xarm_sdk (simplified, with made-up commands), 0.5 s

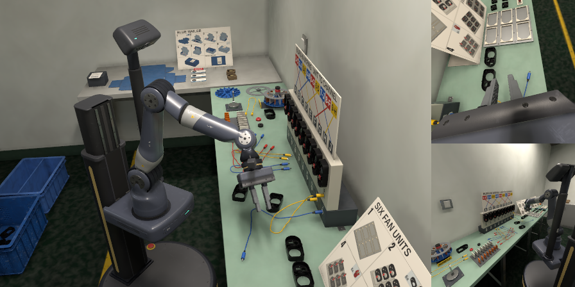R 592 -9 161, 51 -42 -75, -64 -77 -1, 23. Base. Camera 1049 -874 956, -51 70 -49, 83 56 -6
arm.set_servo_cartesian([591.8, -8.9, 161.0, -179.5, -41.1, -40.3])
arm.set_gripper_position(181)
base.move(0.0, 0.0, 0.0)

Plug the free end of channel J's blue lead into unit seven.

arm.set_servo_cartesian([558.6, -70.4, 92.3, -179.9, -41.4, -67.5])
